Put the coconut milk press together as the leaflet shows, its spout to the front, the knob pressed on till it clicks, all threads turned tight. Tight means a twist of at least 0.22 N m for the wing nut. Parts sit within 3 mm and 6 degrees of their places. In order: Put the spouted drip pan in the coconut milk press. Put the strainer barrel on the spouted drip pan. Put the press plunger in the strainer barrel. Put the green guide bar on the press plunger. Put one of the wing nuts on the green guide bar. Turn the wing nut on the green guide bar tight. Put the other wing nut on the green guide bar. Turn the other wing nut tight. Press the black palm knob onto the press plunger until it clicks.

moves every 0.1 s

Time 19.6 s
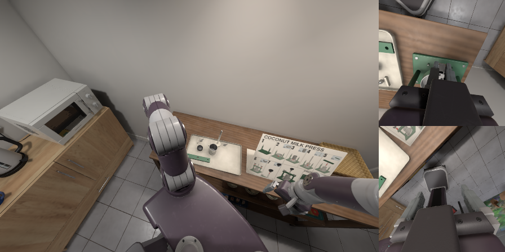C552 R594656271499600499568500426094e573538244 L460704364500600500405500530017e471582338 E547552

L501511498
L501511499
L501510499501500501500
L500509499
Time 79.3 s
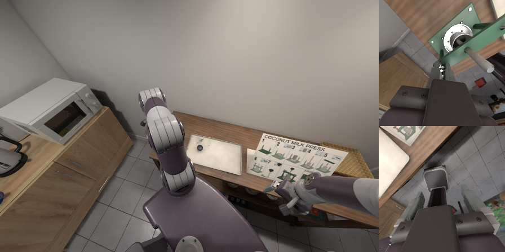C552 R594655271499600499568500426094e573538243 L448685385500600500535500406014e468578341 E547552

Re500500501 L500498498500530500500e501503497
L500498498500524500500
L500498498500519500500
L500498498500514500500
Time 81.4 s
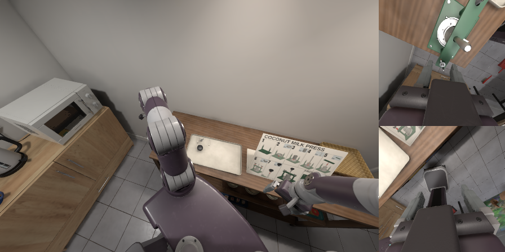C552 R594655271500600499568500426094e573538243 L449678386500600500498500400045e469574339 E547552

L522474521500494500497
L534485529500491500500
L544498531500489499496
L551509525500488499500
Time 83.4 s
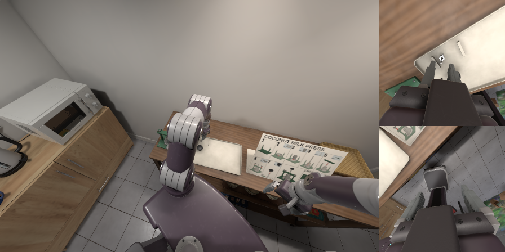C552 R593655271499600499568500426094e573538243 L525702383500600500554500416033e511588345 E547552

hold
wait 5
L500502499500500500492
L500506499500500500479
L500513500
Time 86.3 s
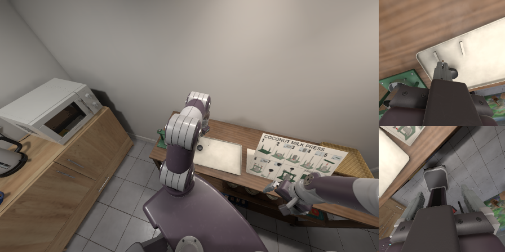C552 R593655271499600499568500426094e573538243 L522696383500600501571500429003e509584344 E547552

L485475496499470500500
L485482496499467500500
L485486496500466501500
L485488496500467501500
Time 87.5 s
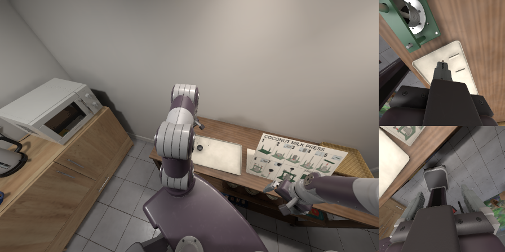C552 R593655271499600499568500426094e573538243 L503682379500600500576500565003e497570336 E547552

L484490496500467500500
L484491496500468500500
L485491496500468500500
L485491496500467501500
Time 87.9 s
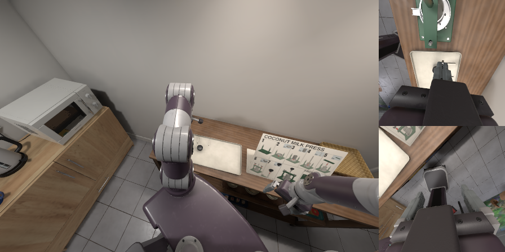C552 R593655271499600499568500426094e573538244 L496678378500600500536500593003e494567334 E547552

L485491495500467501500
L485491495500467500500
L485491495500467500500
L485491496500467500500
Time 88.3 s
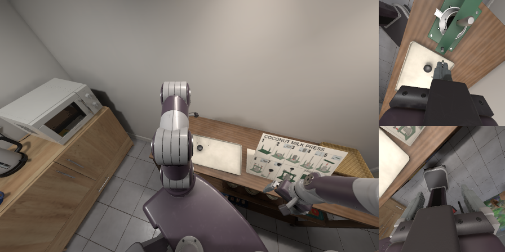C552 R593655271499600499568500426094e573538244 L489675376500600500486500599003e490564332 E547552

L485491496500468501500
L486491496500470501500
L488492496500473500500
L490494496500478500500
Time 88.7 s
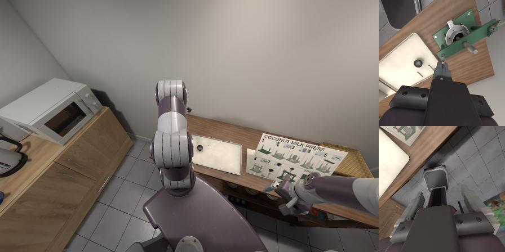C552 R593655271499600499568500426094e573538244 L484672375500600500446500584003e488562330 E547552

L493495497500484500500
L495496498500491500500
L498498498500495500500
hold
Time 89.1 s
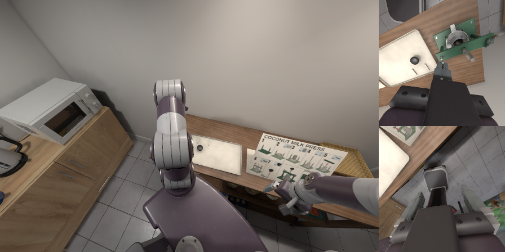C552 R593655271499600499568500426094e573538244 L482671374500600500435500576003e487561329 E547552

L500499499
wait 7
L500502499
L501505499
L501510499
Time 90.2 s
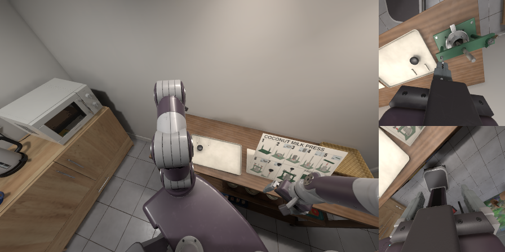C552 R593655271499600499568500426094e573538244 L482672375500600500435500576003e486562330 E547552

L501514499
L501514499
L501512499
L501509499
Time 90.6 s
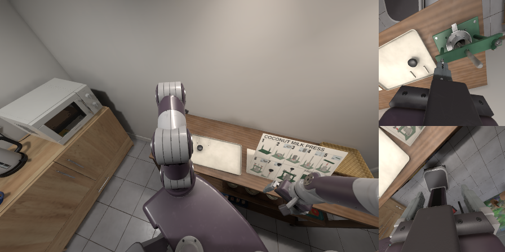C552 R593655271499600499568500426094e573538243 L482678375500600500435500576003e486566333 E547552

L500507498
L500504499
L500503499
hold
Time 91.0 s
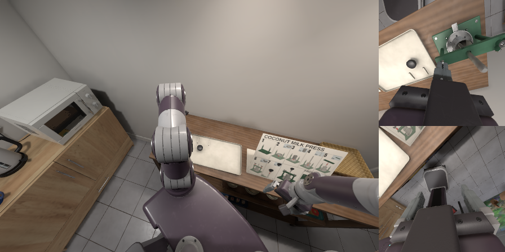C552 R593655271499600499568500426094e573538244 L482681375500600500435500576003e486567334 E547552

hold
hold
L500499499500500500525
hold
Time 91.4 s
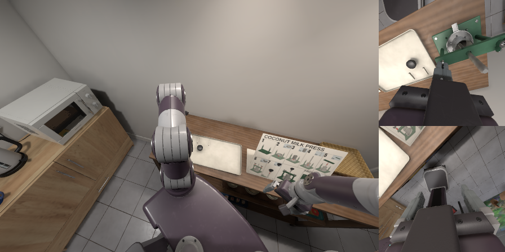C552 R593655271499600499568500426094e573538244 L482681375500600500435500576018e486568334 E547552

hold
hold
hold
L500501498
L500503498
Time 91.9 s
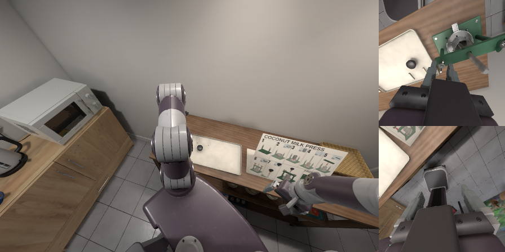C552 R593655271499600499568500426094e573538244 L482682375500600500435500576028e486568334 E547552

L499505499
L499504499
L500503499
hold
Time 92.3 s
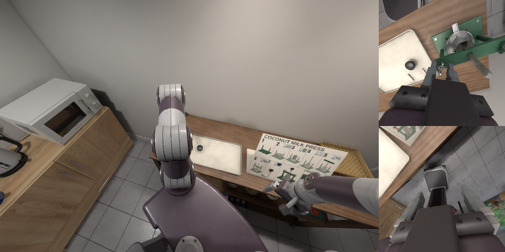C552 R593655271499600499568500426094e573538244 L482684375500600500435500576028e486569335 E547552

hold
L500499498500500501472
hold
L500499499500500500500
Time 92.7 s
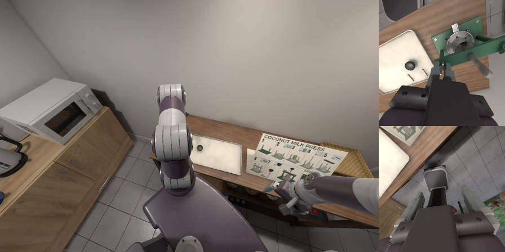C552 R594655271499600499568500426094e573538244 L482684374500600500435500576015e486569335 E547552

hold
hold
hold
Re500500501 L500499499500523500500e500502497
L500499499500546500500
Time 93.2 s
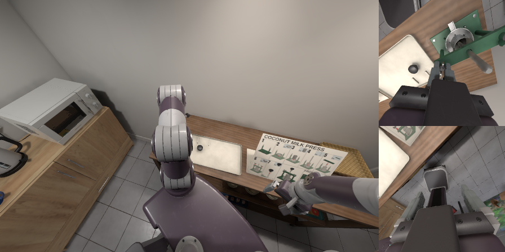C552 R594655271499600499568500426094e573538244 L482684375499600500455500589015e486570335 E547552

L500499499500554500500
L500499499500554499500
L500499499500554499500
L500499499500555500500
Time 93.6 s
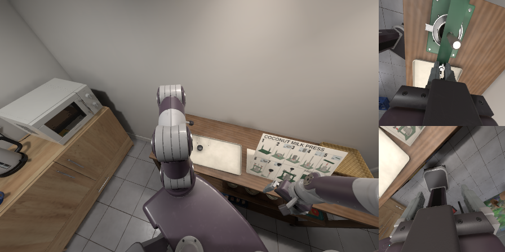C552 R593656271499600499568500426094e573538244 L482684375500600500534500594015e486570335 E547552

L500499499500555500500
L500499499500555500500
L500499499500554500500
L500499499500554500500
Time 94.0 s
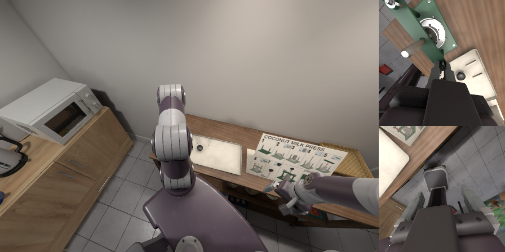C552 R593655271499600499568500426094e573538244 L482684375500600500592500539015e486569335 E547552

Re500500501 L500499499500555500500e500502498
L500499499500555500500
L500499499500555500500
L500499499500551500515
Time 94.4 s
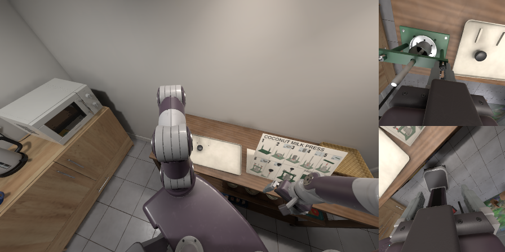C552 R593656271499600499568500426094e573538244 L482684375500600500591500459016e486570335 E547552

L500499499500531500500
L500499499500511500500
hold
L500497498
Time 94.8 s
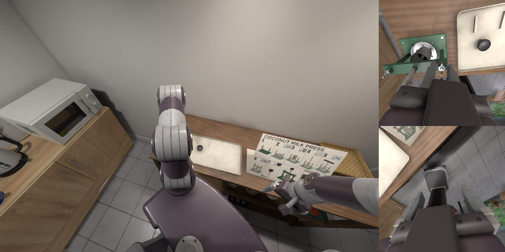C552 R593656271499600499568500426094e573538244 L482684375500600500582500443030e486570335 E547552

L500487498
L502479498
L510483492
L518492486500500500470
